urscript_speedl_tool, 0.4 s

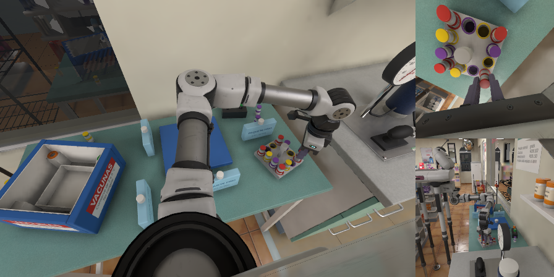R 331 536 357, 0 100 0, 46 0 89, 21. Base. Head -16 52. Camera 598, 0 79 62, 100 0 0

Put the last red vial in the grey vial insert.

speedl(in_tool([0.000, 0.000, 0.023, 0.00, 0.00, 0.00]), a=5)
rq_move(225)
set_base([0.000, 0.000, 0.000])
set_head([0.00, 0.00])
